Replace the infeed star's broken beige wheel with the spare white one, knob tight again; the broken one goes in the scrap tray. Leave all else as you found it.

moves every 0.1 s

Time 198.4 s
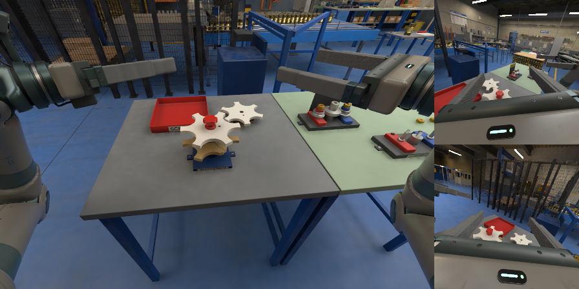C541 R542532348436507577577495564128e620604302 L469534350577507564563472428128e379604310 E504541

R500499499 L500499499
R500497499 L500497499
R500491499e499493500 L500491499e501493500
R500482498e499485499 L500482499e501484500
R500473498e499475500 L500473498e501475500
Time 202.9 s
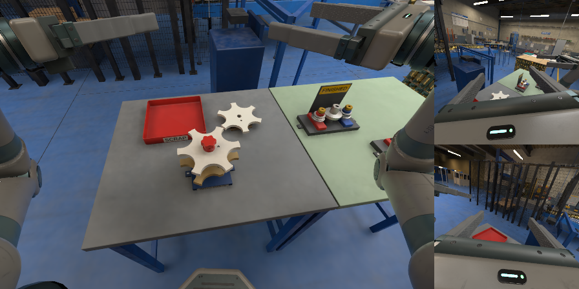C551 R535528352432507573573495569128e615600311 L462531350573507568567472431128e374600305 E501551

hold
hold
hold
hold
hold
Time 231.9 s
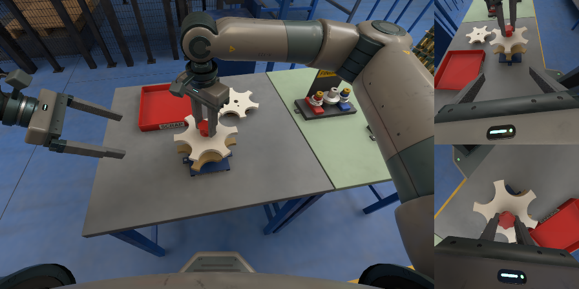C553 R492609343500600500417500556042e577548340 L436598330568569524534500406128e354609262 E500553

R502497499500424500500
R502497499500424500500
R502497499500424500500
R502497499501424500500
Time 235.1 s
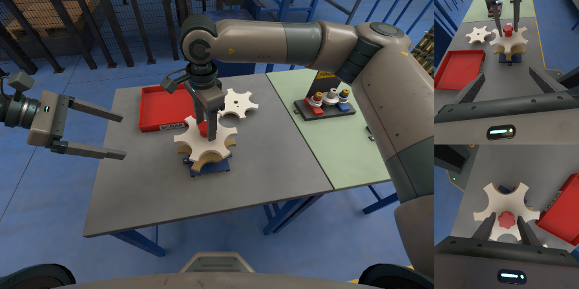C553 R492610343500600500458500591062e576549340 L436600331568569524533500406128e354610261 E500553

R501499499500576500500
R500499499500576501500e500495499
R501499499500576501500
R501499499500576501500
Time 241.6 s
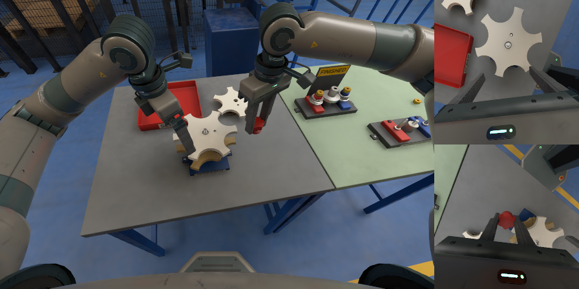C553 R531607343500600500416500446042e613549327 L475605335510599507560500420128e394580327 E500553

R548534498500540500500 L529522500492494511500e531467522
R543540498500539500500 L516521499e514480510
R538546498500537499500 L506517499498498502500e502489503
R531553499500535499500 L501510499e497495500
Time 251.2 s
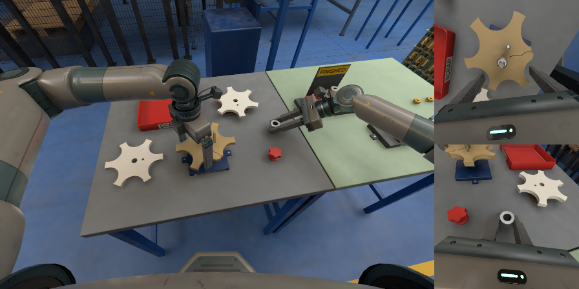C553 R554641375424564513517500599035e644586290 L482627335500600500564500423128e397566332 E500553

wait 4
L498499499
R497499499 L497500499
hold
hold
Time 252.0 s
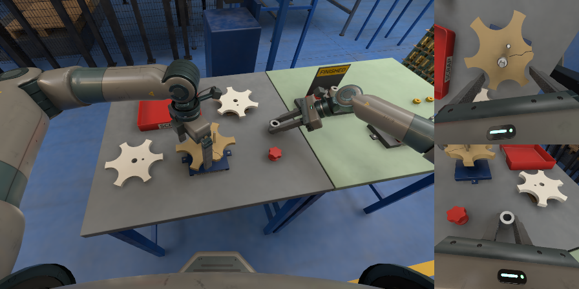C553 R554641375425564513517500599035e643586291 L481628335500600500564500423128e397567332 E500553

hold
hold
R499499499500500500540 L499499499500500500460
R499499499500500500540 L499499499500500500460
R499499499500500500540 L499499499500500500460
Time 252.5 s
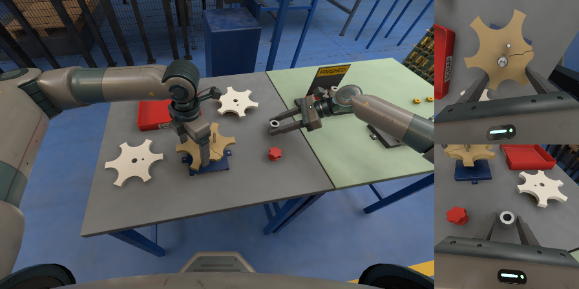C553 R554641375425564513517500599071e643586291 L481628335500600500564500423104e397567332 E500553

R499499499500500500540 L499499499500500500490
R499499499500500500540 L499499499500500500490
R499499499500500500518 L499499499500500500490
hold
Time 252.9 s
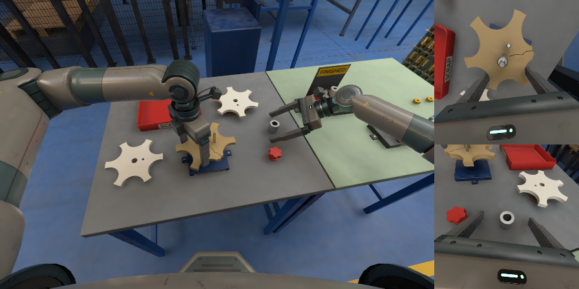C553 R554641375424564513517500599128e643587291 L481628335500600500564500423104e397567332 E500553

hold
R499494499 L499495499
R499484499 L499486499
R499473500500501499500 L500475499
R496467502500503497500 L500466499
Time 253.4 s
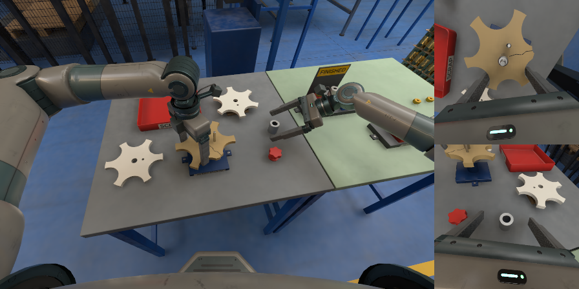C553 R554637375425564513517500598128e644585291 L481625335500600499564500423104e397565332 E500553

R491469508499506492500 L500460499
R482478518497510486500 L499459499
R475488526494515479500 L499458499e500472502
R471496531491519474500 L498459500
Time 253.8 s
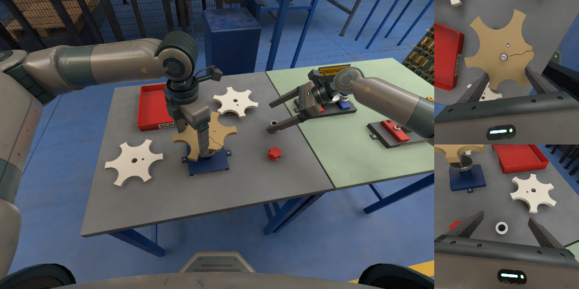C553 R549630380434573517526500597128e641578297 L481613335500600500564500423104e397557333 E500553

R472500533489522471500 L494462507
R473502532487524470500e461480544 L484468522e488475495
R474502532486525470500e425472568 L473476540e479473490
R472502531484525470500 L463484555e475479487
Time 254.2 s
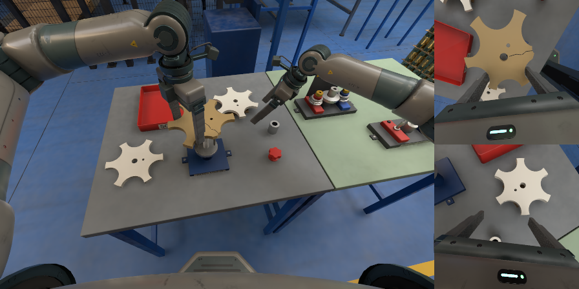C553 R541631390464592518549502587128e625570316 L478602341500600499564500423104e395548332 E500553

R470500531482523472500 L457491565e475489487
R471500527484520476500 L453499569
R474498522486516482500 L453505571
R480497515491511488500 L453510570
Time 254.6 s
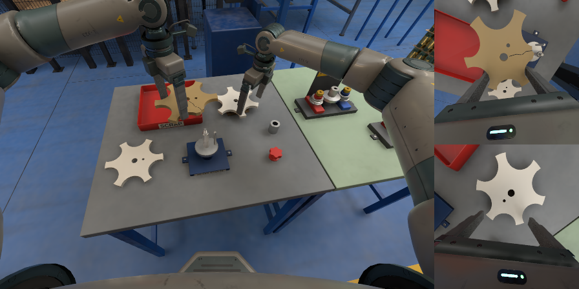C554 R533632399494600505568501574128e597562334 L465601362500600498564498423104e389546328 E500553

R487497508494506493500 L454515570
R494498503 L455521569
L457528566
L460538563
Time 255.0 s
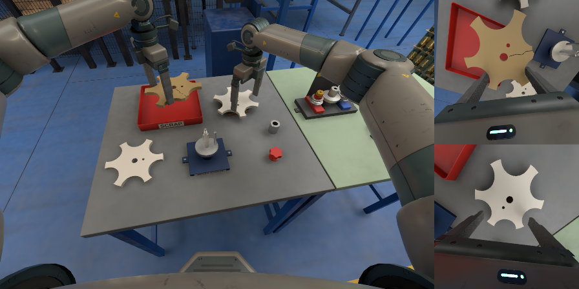C554 R529631402500600500572500570128e586560337 L451607384501600498564498423104e388549328 E500553

L464547556
L471555545
L479555532
L488546518
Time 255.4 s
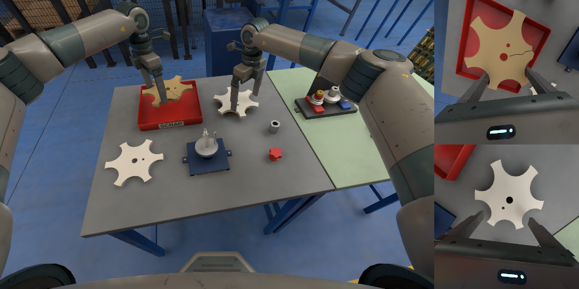C554 R529631402500600500572500570128e586560337 L440622400501600498564498423104e392557330 E500553

L495532508
L499517502
hold
hold
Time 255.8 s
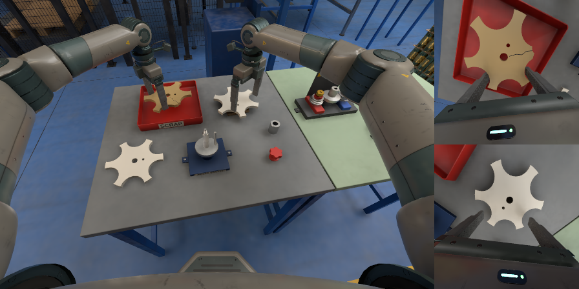C554 R529631402500600500572500570128e586560337 L439631403500600499564500423104e393561330 E500553

hold
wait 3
R501499499
R502499499 L502498498
hold
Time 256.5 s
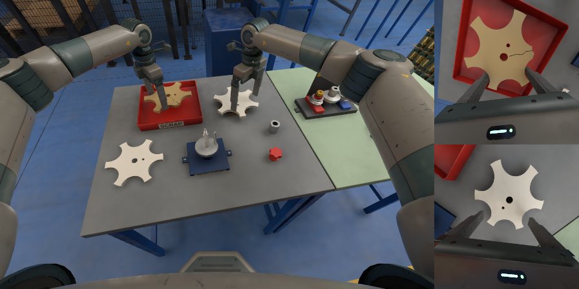C554 R529631402500600500572500570128e586560337 L439631403500600499564500423104e393561330 E500553

hold
hold
hold
R501511499501501500500 L501507499501500499500
R501521499 L501517499
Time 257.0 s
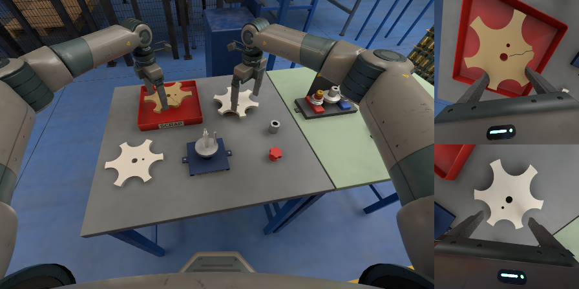C554 R530632402500600500572500570128e586560337 L439632402500600500564500423104e394561330 E500553

R501527499 L501527498
R501523500 L501531499
R500514499500500500500 L501527499
L500520499
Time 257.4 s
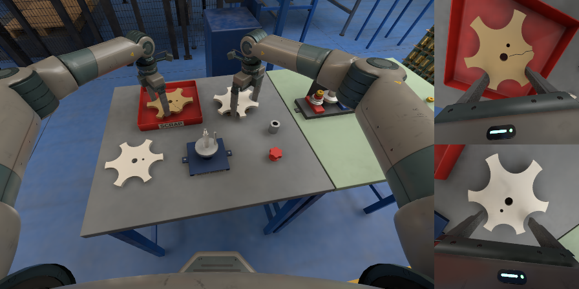C554 R530640402500600500572500569128e585565337 L439641402501600500564499423104e394566330 E500553

hold
hold
R501499499
hold
hold
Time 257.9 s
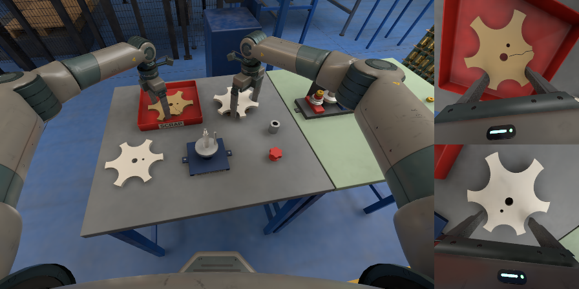C554 R530640402500600500572500569128e585565337 L439644402501600500564500423104e394568329 E500553

hold
R500499499500500500460 L501499498500500500524
R500499499500500500460
R500499498500500500460
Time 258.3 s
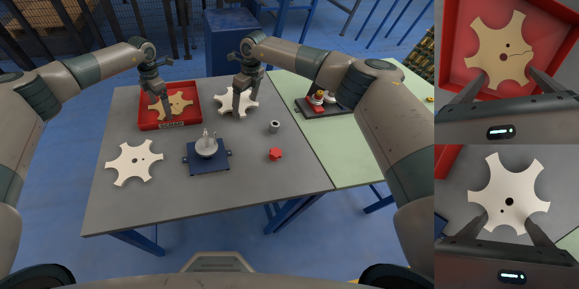C554 R530640402500600500572500569104e585565337 L439644402501600500564500423128e394568330 E500553

R501499499500500500490
R501493498500499500490 L500493499
R501483498500498500490 L500482499
R499467497500493500500 L500469497
R497451494501486500500 L499461494
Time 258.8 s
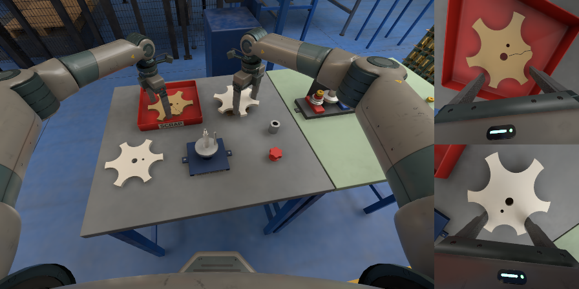C554 R530637402500600500571500571104e585563337 L439640402501600500564499423128e394566329 E500553

R493442487501478500500 L496461482
R490439481500472500500 L491468463
R486442474500468500500 L484478445e454488474
R483448468499466500500 L480486430500499500500e446494465
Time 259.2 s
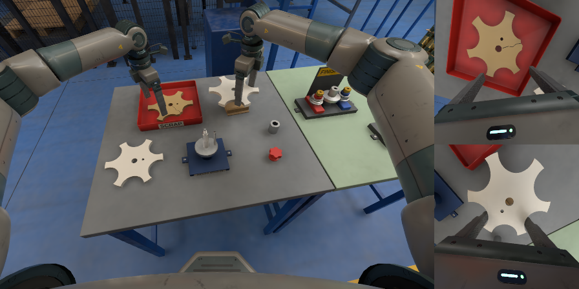C554 R527619397500600500549499587104e588553337 L437629394501600501564500423128e384560325 E500553

R480455463500465500500 L478493422e445498460
R478461459500464501500 L478496418e447499457
R477468456500463501500 L477501417
R476472454499462501500 L477504417
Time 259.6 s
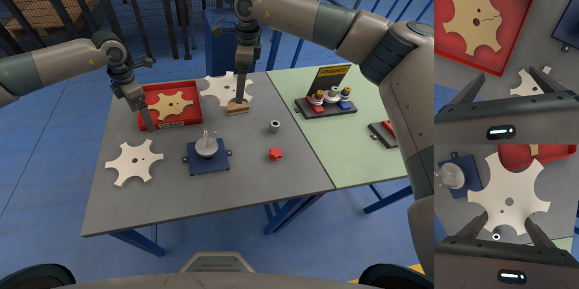C554 R520606386500600501511499599104e590547336 L430628370500600502565501424128e366559311 E500553

R475478452499463500500 L478506418
R473482450499463500500 L478510418
R471488447499464500500 L479513422
R470493445499465500500 L482516430499499500500
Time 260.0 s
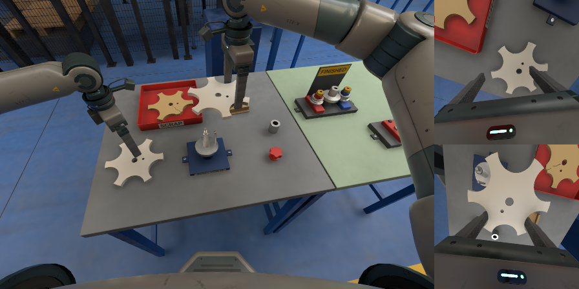C553 R512600371500600501470499596104e589543337 L422630345501600501565501424128e352560295 E500553

R471500445499468500500 L486516444
R473506448499472501500 L491513461
R478511457499479501500 L495509477
R485513471499486501500
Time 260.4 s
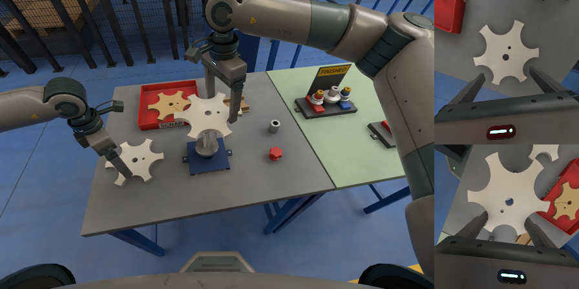C553 R503601355500600501441500581104e586545338 L418635331501600501565501424128e346562285 E500553

R492511483499492501500 L500502495
hold
hold
hold
